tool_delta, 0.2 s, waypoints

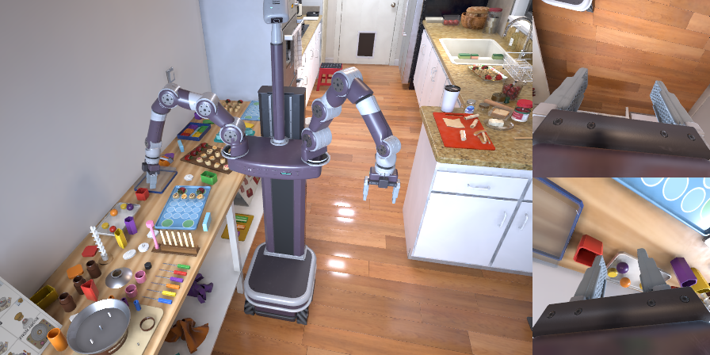R -628 1031 1441, -23 96 -15, 53 0 -85, 47. L 389 860 1055, 0 100 0, 97 0 -23, 94. Base. Camera 1154, -3 58 82, 100 5 0

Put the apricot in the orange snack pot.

R438496517509496527500 L500500500 B500500500
